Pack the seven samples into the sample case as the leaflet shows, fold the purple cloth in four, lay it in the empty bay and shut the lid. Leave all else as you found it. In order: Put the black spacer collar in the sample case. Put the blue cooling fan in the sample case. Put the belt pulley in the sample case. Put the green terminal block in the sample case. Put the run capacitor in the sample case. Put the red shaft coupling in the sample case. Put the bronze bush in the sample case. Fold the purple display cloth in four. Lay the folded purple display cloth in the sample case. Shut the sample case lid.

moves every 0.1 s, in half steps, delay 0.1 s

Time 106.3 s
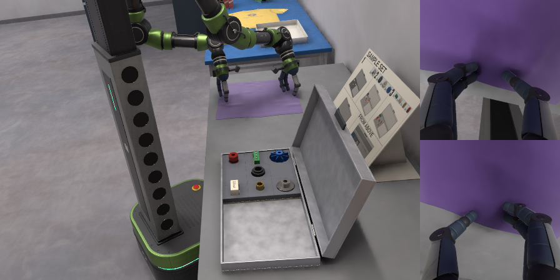C532 R569691644500600500457500590044t500469645i512530647m488530647e502603606 L496691649500600500519500402043t500531646i512470646m488470647e409613675

R498506499
Lt500495500i500504500
Rt500505500i500495500m500495500 L500506500t500495500i500505500m500505500
Rt500505500i500495500m500495500 Lt500495500i500505500m500505500
Rm500495500 L498504499t500495500i500505500m500505500
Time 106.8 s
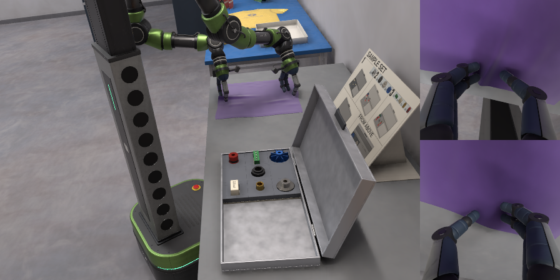C532 R569691644500600500457500590034t500474645i512525646m488525646e502602606 L496691649500600500519500402032t500525646i512475647m488476646e410613674

R497504498t500504500i500495500m500495500 Lt500495500i500505500m500505500
Rt500504500i500496500m500495500 Lt500495500i500505500m500504500
Rt500504500i500496500 Lt500495500i500505500m500504500
Rt500504500i500496500m500495500 Lt500495500i500505500m500504500
Rt500504500i500496500 Lt500495500i500505500m500504500
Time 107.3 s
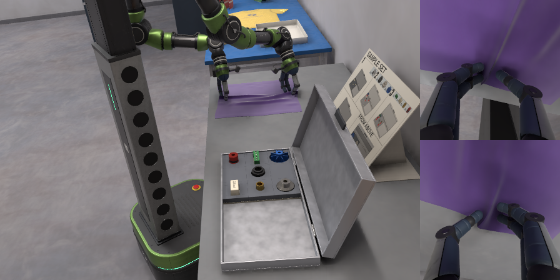C532 R569691644500600500457500590022t500480645i512519646m488519646e502603606 L496691649500600500519500402018t500518645i512483646m488483646e410613674

Ri500496500m500496500 L497506501t500495500i500505500m500504500
R499506497t500504500i500496500m500496500 Lt500495500i500505500m500504500
Ri500496500m500496500 Lt500496500i500505500m500504500
R499504497t500503500i500496500m500496500 Lt500496500i500504500
Rt500503500i500496500m500496500 L494504501t500496500i500505500m500504500
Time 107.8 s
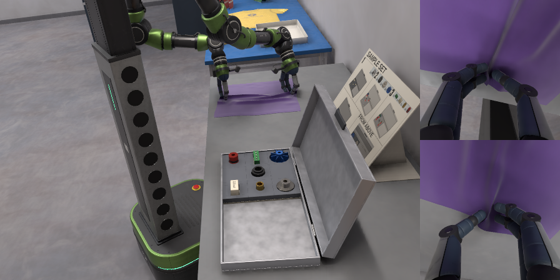C532 R569691644500600500457500590013t500485645i512515646m488514646e502603606 L496691649500600500519500402006t500512645i512488646m488488646e410613674

Rt500503501i500496500m500496500 L494506501t500501500i500505500
Rt500503501i500496500m500496500 Lt500501500i500505500m500504501
R498506499t500503500i500496500m500496500 Li500506500m500504501
Rt500504500i500495500m500495500 Lm500504500
R498504499t500504500i500495500m500495500 L496506499i500506500m500505500
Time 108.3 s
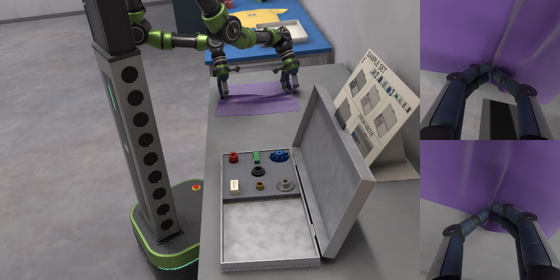C532 R569691644500600500457500590004t500489645i512511646m488509647e503602606 L496691649501600500519500402002t500512646i512494647m488493647e410613675

Ri500495500m500495500 Li500506500m500505500
Rt500504500i500495500m500495500 Li500501500m500505500
R498506496t500504500i500495500m500494500 L497506498t500493497i500505497m500504498
R498506496t500505500i500494500m500497500 Lt500482492i500513493m500512494
R498506496t500500499i500494499m500499499 Lt500473485i500521488m500519489
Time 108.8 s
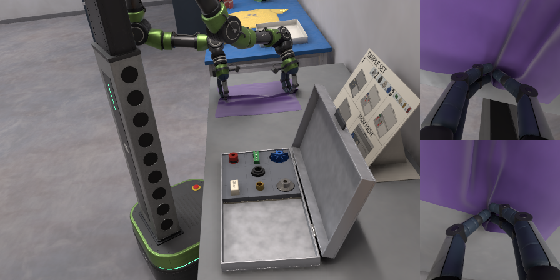C532 R569691644500600500457500590000t500492646i512506647m488506648e502603606 L496691649500600500519500402000t500513646i512497647m488497647e410613674

R498506496t500511494i500491495m500489495 L496504499t500471484i500522488m500521488
Rt500522488i500483491m500481491 L496504499
R499504497t500529482i500477487m500475487 L496504499i500521488
Rm500476487 L496506499
Rt500527483
